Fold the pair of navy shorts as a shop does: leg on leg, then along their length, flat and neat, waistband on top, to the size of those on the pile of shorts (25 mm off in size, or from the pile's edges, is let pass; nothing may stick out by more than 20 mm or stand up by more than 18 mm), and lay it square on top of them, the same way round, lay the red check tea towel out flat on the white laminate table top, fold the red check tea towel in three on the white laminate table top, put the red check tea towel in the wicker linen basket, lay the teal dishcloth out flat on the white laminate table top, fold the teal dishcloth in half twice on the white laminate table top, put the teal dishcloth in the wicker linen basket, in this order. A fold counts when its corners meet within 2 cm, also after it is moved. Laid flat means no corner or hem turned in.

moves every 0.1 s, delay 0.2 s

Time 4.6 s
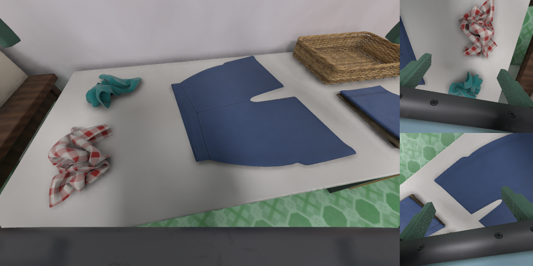C555 R580521298500600500402500519110e628502250 L424521300501600500400501501110e373502255 E500555

E410489
E388486
E384486
E398487
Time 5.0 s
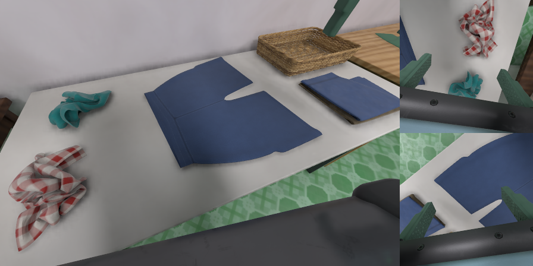C553 R561522316500600500400500494110e620503282 L409522278501600500403501476110e371502222 E485553

E429491
hold
hold
hold
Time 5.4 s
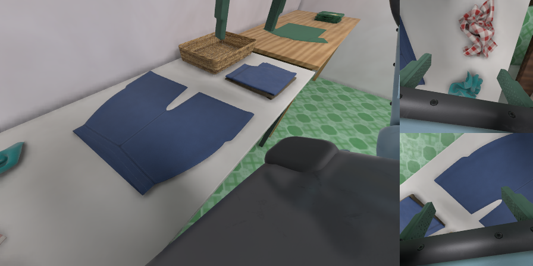C550 R522523332500600500411500454110e589504325 L398523237501600500421501439110e385503171 E462550

hold
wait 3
B501499501
B502496502
B504492504
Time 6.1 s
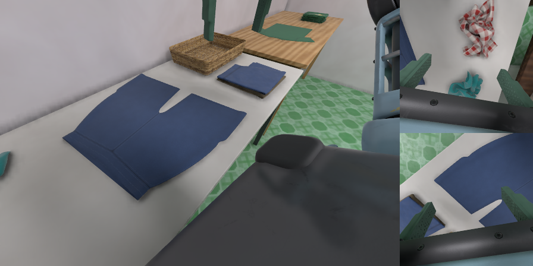C550 R518523333500600500413500451110e586504327 L397523234501600500423501436110e387503167 E460550

B506488506
B508484509
R500500501 B510480511
B512476513
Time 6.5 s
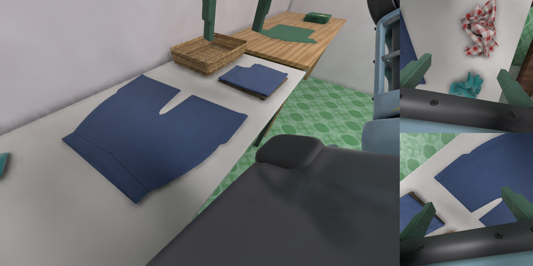C550 R518523333500600500413500451110e586504328 L397523234501600500423501436110e387503167 E460550

B513473514
B514471515
B516469517
B517466518
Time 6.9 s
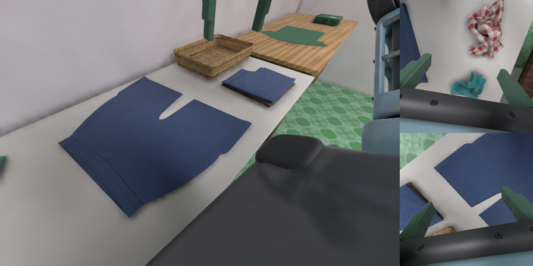C550 R518523333500600500413500451110e586504326 L397523234501600500423501436110e386503166 E460550

B518464519
B519463520
B519462520
B519462520
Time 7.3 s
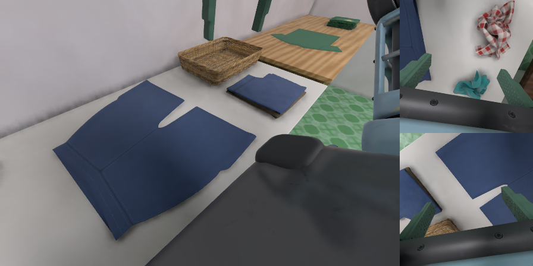C550 R518523333500600500413500451110e586504325 L397523234501600500423501436110e386503166 E460550

B519462521
B519463521
B519463520
B518465519
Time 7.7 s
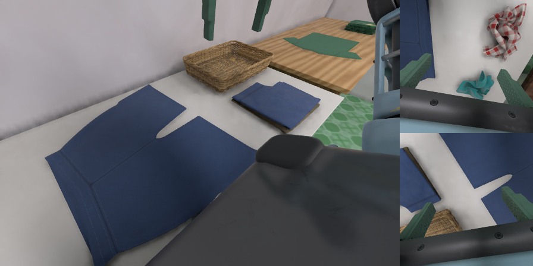C550 R518523333500600500413500451110e586504325 L397523234501600500423501436110e386503166 E460550

B517466518
B516468517
B515471515
B513474514
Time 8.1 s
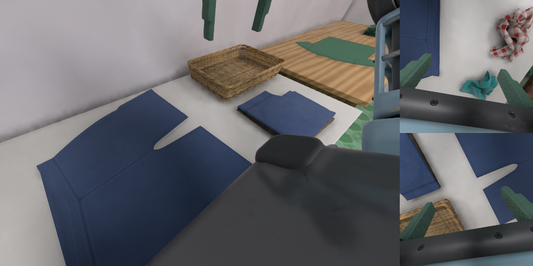C550 R518523333500600500413500451110e586504325 L397523234501600500423501436110e386503166 E460550

B512477512
B510480511
B508484509
B506488507
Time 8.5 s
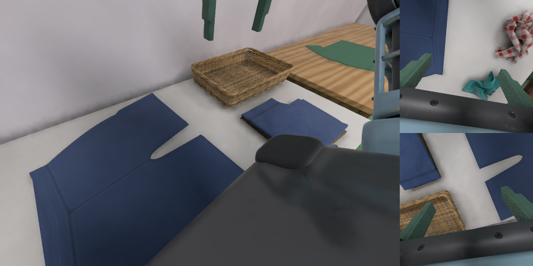C550 R518523333500600500413500451110e586504326 L397523234501600500423501436110e386503166 E460550

B504492504
hold
hold
hold
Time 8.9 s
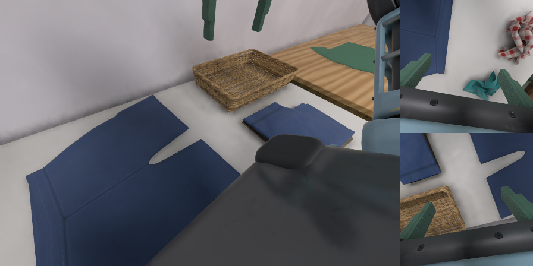C550 R518523333500600500413500451110e586504327 L397523234501600500423501436110e387503167 E460550

hold
hold
hold
E510500
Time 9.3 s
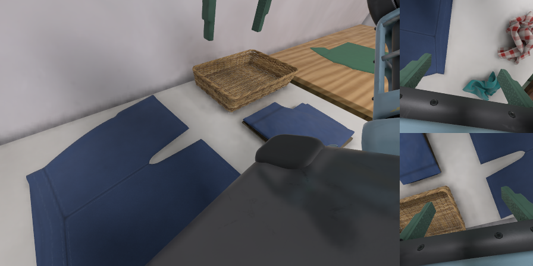C550 R518523333500600500413500451110e586504327 L397523234501600500423501436110e387503167 E460550

E534500
E568500
E598500
E615500
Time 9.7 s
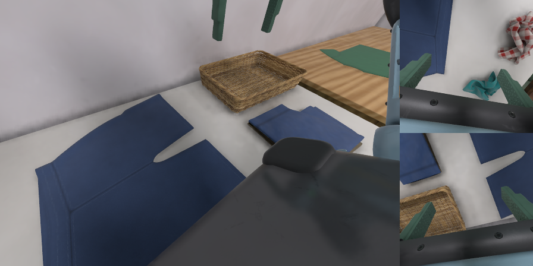C550 R526523331500600500409500458110e593504321 L398523242501600500418501442110e383503176 E464550

E614500
E594500
E560500
hold
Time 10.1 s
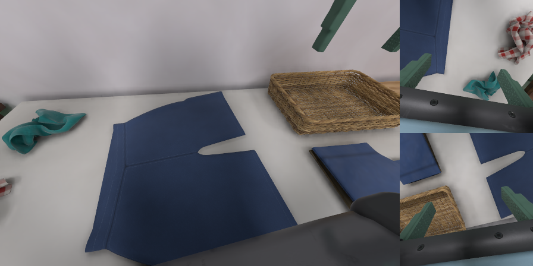C550 R569523308500600500400500504110e624504269 L414523286501600500401501486110e371503234 E491550

hold
hold
hold
hold
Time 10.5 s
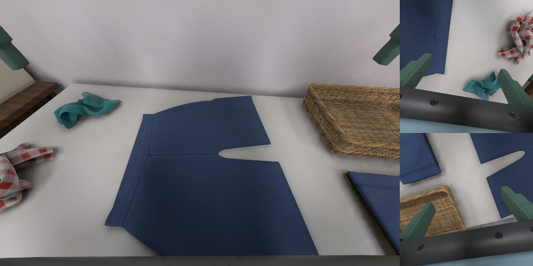C550 R580523297500600500402500518110e628504250 L424523298501600500400501500110e373503253 E500550

hold
R498506507501499500460 L502506505500500500460e501505506
R495513516502499500460e497509513 L505513511500500500460e503509512
R492520527502499500460 L508521518500500500460
R490525533503498500460 L510525523500500500460
R489528535504498499460 L511527524500500500464
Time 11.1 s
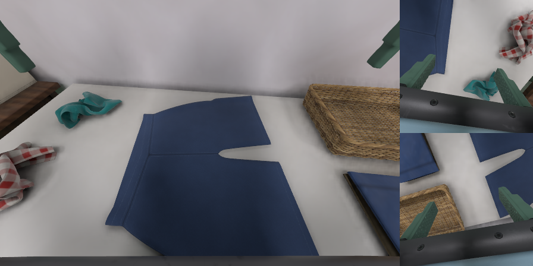C550 R579525300500600502402500518095e628505252 L425525301501600500400501501091e373505256 E500550

R489528535504498499500 L511528524
R488528535504498500500 L511528524
R488528536504497500500e489505516 L511528524
R489527536505498500500 L512528524
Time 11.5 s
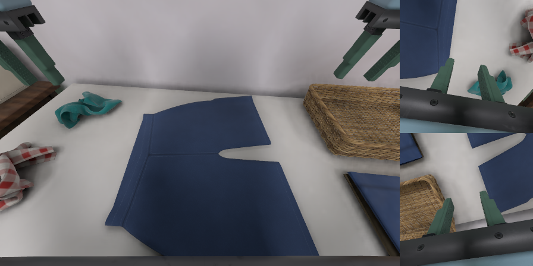C550 R575535313501600506401500516044e624509260 L429535309501600499400501501041e376509263 E500550

R489527535505498500500 L511528524
R489528535504498500500 L511527524e512506515
R489528536504498499500 L511528524e513506515
R489527535504497499500 L511527524501500501500
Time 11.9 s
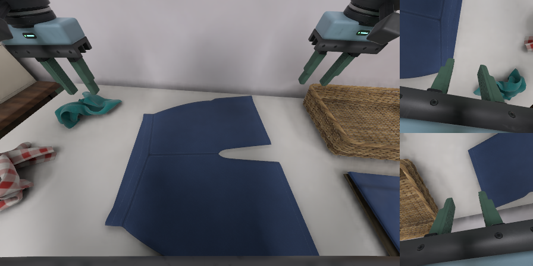C550 R570549330500599512401499512040e619512268 L434549321501600499400501501040e381513270 E500550

R488527535504497500500 L511528524
R488527535505498500500 L512527524
R489528535505498500500 L511528524
R489527535504498500500 L511528523
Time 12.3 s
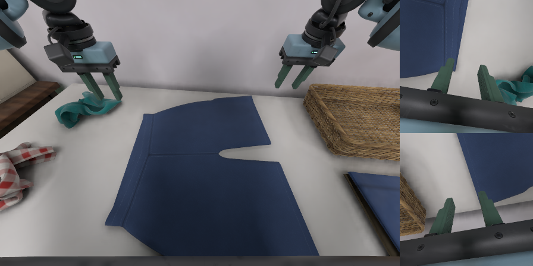C550 R566559343501599516400500508040e612517276 L439559330500600500400500501040e387516277 E500550

R489527536504498500500 L511528524
R488527535505498499500 L512527524e520509514
R489527535505498499500 L511527524
R488526535504498500500 L511527524
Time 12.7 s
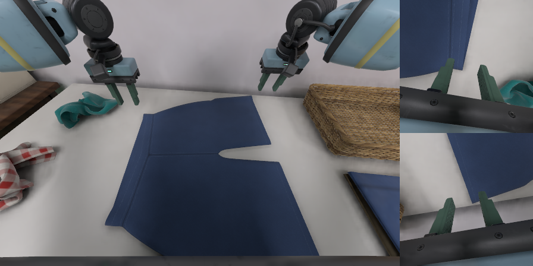C550 R560573361500597523400499505040e602523284 L444573342500600500400500501040e395522284 E500550

R489526534504498500500 L511527523
R491521528504498500500 L509522519
R494514520 L507515513
R497506511502499500500 L504507506
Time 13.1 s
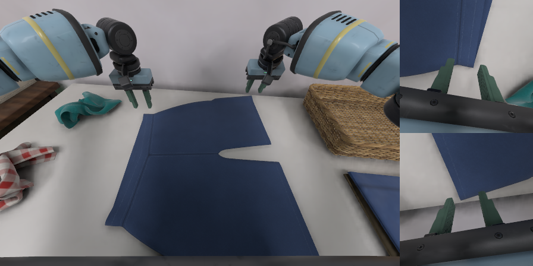C550 R556584374500596528400500502040e589531291 L449584351500600499400500500040e405528290 E500550

L501502502
R500500500
hold
R500501500 L500501500
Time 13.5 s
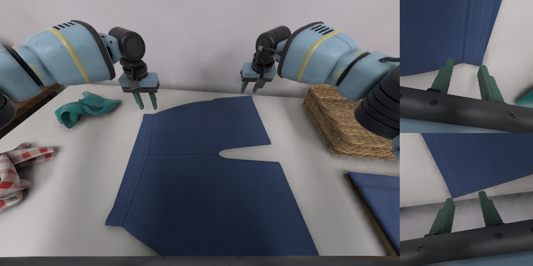C550 R554589381500595531400500500040e583534293 L451589356500600500400500501040e409530292 E500550

R501504502 L499505500
R500509504 L499510500
R499515507 L498515501
R499519509 L498519502
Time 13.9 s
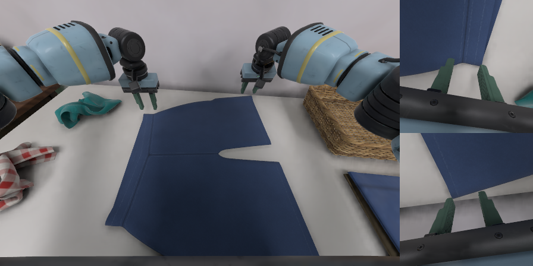C550 R554590382500595531400500500040e583534293 L451590356500600500400500500040e409531292 E500550

R500517508 L498518501
R500512505 L499513501
R500505503 L499507500
R500502501 Le500498500
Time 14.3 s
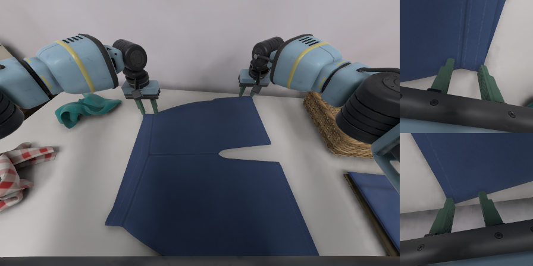C550 R554596384500595531400500500040e577539295 L450596356500600500400500500040e409535292 E500550

hold
hold
R500502500 L501503500
R500505500 L500505500
